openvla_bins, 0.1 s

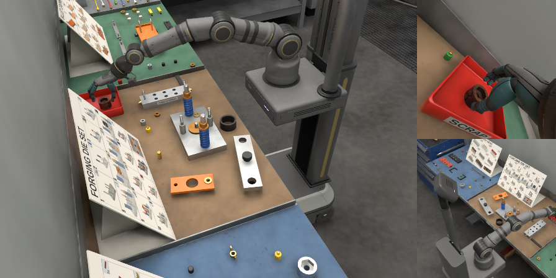R -394 -151 1332, -20 75 63, -96 -1 -28, 54, tips 13 6 105, 20 72 106, 6 72 106. Base. Camera 825, -5 -73 -69

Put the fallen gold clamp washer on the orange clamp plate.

130 119 121 128 129 129 172 128 128 128 128 128 128 128 128 128 128 128 128
